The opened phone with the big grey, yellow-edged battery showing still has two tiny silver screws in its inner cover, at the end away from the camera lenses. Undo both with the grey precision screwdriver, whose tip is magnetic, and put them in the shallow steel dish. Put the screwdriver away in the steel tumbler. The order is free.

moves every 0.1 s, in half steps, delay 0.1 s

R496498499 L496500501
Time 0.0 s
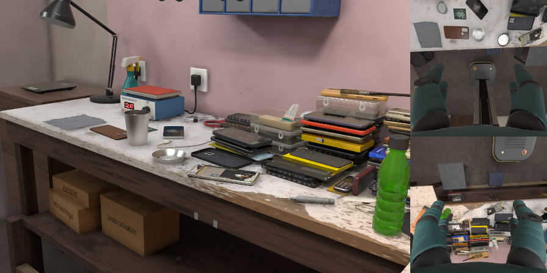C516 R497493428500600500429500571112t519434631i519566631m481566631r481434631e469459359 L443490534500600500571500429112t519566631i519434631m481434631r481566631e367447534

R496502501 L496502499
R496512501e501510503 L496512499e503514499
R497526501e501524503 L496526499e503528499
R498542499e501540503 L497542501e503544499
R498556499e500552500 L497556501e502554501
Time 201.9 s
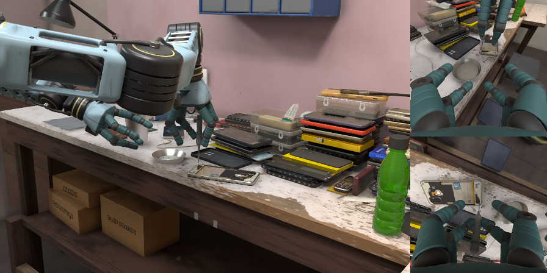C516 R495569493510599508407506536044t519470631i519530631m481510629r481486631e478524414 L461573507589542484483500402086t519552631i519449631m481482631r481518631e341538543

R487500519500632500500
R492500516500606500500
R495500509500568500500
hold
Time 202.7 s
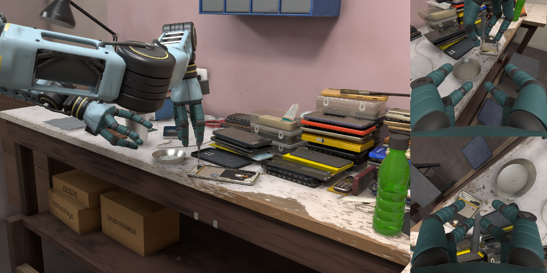C516 R493570497512599496480507598044t519470631i519530631m481510629r481486631e475525424 L461573507589542484483500402086t519552631i519449631m481482631r481518631e341538543

R498500499500502500500
hold
R498504499
R498506499
R498506499
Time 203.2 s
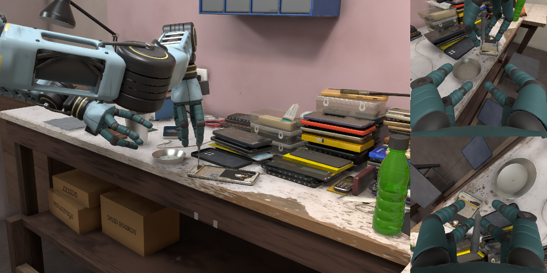C516 R493570497512599496480507598044t519470631i519530631m481510629r481486631e475525424 L461573507589542484483500402086t519552631i519449631m481482631r481518631e341538543

hold
hold
R499502497499492502500
R498504495499482502500
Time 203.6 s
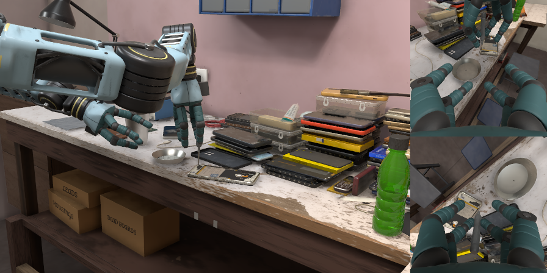C516 R493570497512599496480506598044t519470631i519530631m481510629r481486631e475525424 L461573507589542484483500402086t519552631i519449631m481482631r481518631e341538543

R499502491499464502500
R500504489500448500500
R503502486500430500500
R505504485500418500500
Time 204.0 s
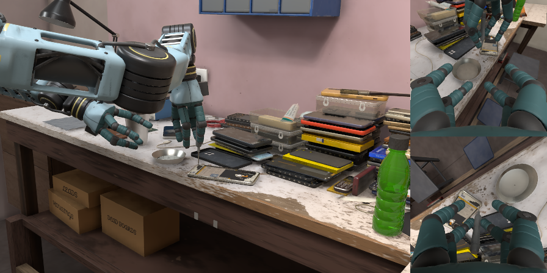C516 R492570497512599497470506595044t519470631i519530631m481510629r481486631e475525423 L461573507589542484483500402086t519552631i519449631m481482631r481518631e341538543

R505502485500410500500
R507502486500406500500
R509502486500406500500
R511504487500406500500
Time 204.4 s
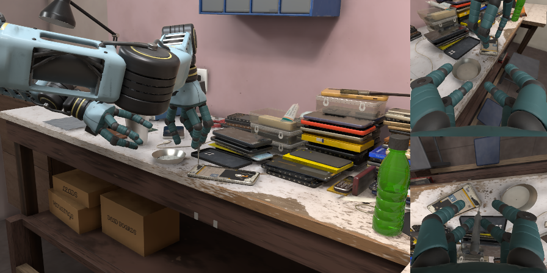C516 R493570495512599502433507574044t519470631i519530631m481510629r481486631e477525418 L461573507589542484482500402086t519552631i519449631m481482631r481518631e341538543

R513504488498406499500
R512502490498406499500
R513502492498404499500
R515502495500404500500
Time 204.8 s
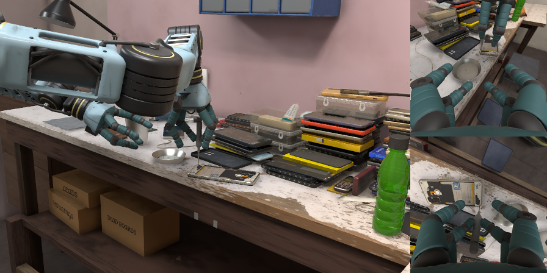C516 R495571493510599508404507527044t519470631i519530631m481510629r481486631e478524413 L461573507589542484482500402086t519552631i519449631m481482631r481518631e341538543

R516502497500406500500
R515502499500406500500
R515502501500406500500
R514502503501406498500
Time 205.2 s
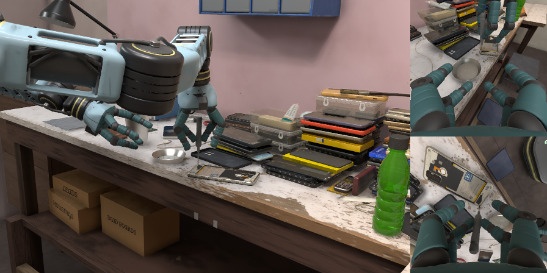C516 R498571493504599512403507477044t519470631i519530631m481510629r481486631e479523412 L461573507589542484483500402086t519552631i519449631m481482631r481518631e341538543

R513502505501406498500
R512502507501406498500
R510502508498406499500
R509502510499408497500
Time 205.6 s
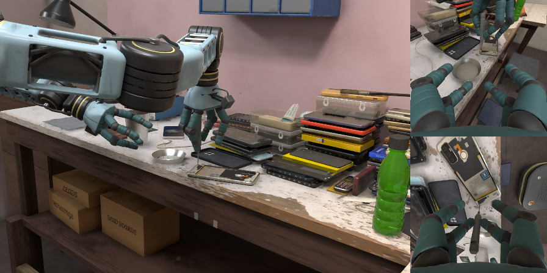C516 R500571494498599513426507433044t519470631i519530631m481510629r481486631e479522414 L461573507589542484483500402086t519552631i519449631m481482631r481518631e341538543

R507502511499410497500
R507502511501414498500
R505502510500416500500
R502502511500418500500
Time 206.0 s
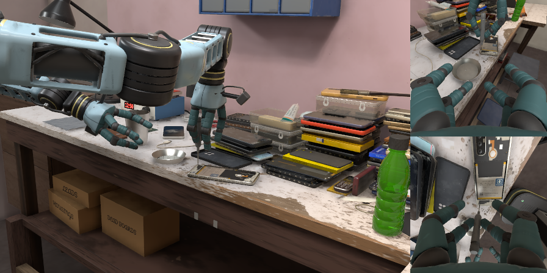C516 R501571495493599511461507408044t519470631i519530631m481510629r481486631e478521418 L461573507589542484483500402086t519552631i519449631m481482631r481518631e341538543

R502502511501420498500
R500502511501422498500
R498502510501426498500
R497502509501428498500
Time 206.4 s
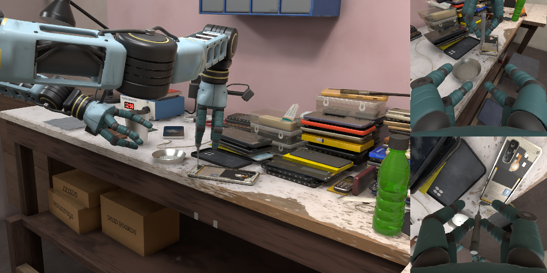C516 R502571497489599507503508400044t519470631i519530631m481510629r481486631e476520424 L461573507589542484483500402086t519552631i519449631m481482631r481518631e341538543

R496500511501430498500
R497500509501430498500
R495502509499432497500
R493502508499434497500
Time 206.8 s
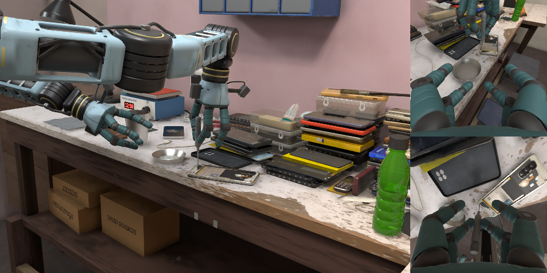C516 R501571499487599503545508411044t519470631i519530631m481510629r481486631e473518429 L461573507589542484483500402086t519552631i519449631m481482631r481518631e341539543

R493502508501436498500
R493502508500436500500
R492502505500436500500
R492502505500438500500
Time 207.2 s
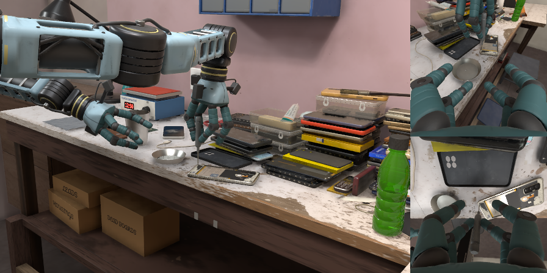C516 R501571500488599499570508429044t519470631i519530631m481510629r481486631e471517434 L461573507589542484483500402086t519552631i519449631m481482631r481518631e341538543

R490502505501438498500
R490502503501438498500
R489502502501438498500
R489502500501438498500
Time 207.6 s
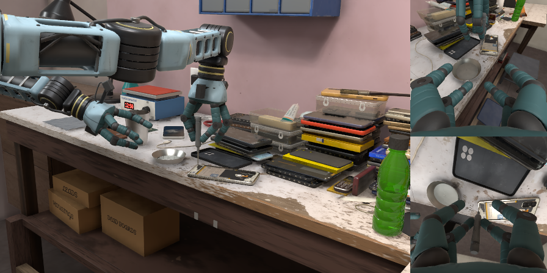C516 R500571502489599495589508455044t519470631i519530631m481510629r481486631e469516437 L461573507589542484483500402086t519552631i519449631m481482631r481518631e341538543

R489502500500440500500
R489502500500440500500
R489502500500440500500
R489502500501438498500
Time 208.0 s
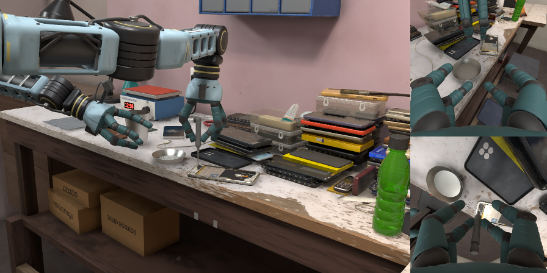C516 R498571502492599491599507490044t519470631i519530631m481510629r481486631e468516438 L461573507589542484483500402086t519552631i519449631m481482631r481518631e341538543

R488502498501438498500
R488502498500438500500
R489502496500436500500
R489500494500436500500
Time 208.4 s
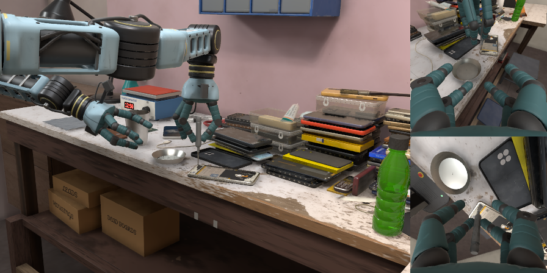C516 R496571502496599489597507523044t519470631i519530631m481510629r481486631e469516438 L461573507589542484483500402086t519552631i519449631m481482631r481518631e341538543

R489500494500434500500
R488500493502434501500
R488502493502432501500
R488502491500432500500
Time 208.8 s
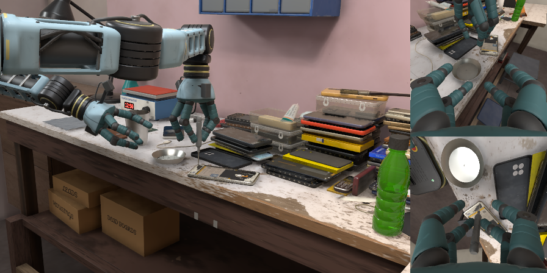C516 R495571502500599488583507555044t519470631i519530631m481510629r481486631e470516436 L461573507589542484482500402086t519552631i519449631m481482631r481518631e341538543

R489502490500430500500
R490502488500430500500
R491500488500426500500
R491500488500428500500
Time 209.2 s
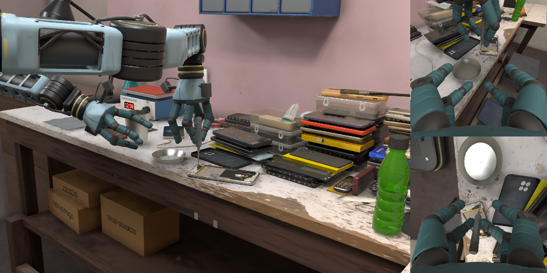C516 R494571501505599489558506581044t519470631i519530631m481510629r481486631e472516432 L461573507589542484482500402086t519552631i519449631m481482631r481518631e341538543

R495500492500446500500
R496502492499466502500
hold
hold
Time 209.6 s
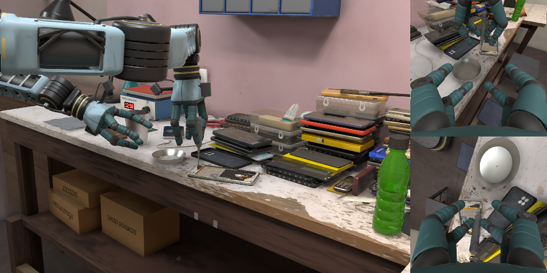C516 R493571500508599491529506595044t519470631i519530631m481510629r481486631e474516429 L461573507589542484482500402086t519552631i519449631m481482631r481518631e341538543

hold
hold
R499496497
R499492497
